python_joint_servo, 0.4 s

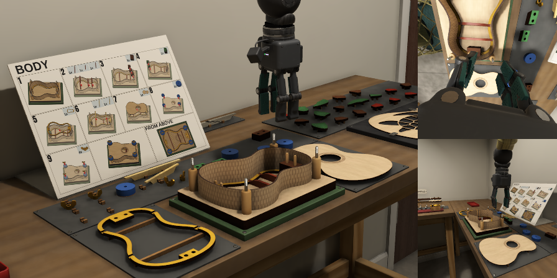R joints 141 36 27 126 -67 -49 -4, 590 -211 1039, 1 1 -100, 89 -45 0, 52. Torso joints 711. Base. Camera -67 938 1437, 56 -76 -33, -82 -58 -4
arm.servo_j([2.462, 0.628, 0.476, 2.202, -1.163, -0.850, -0.078])
arm.gripper.move(0.052)
torso.move(0.711)
base.move(0.000, 0.000, 0.000)

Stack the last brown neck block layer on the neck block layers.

arm.servo_j([2.435, 0.650, 0.368, 2.014, -1.079, -0.848, 0.155])
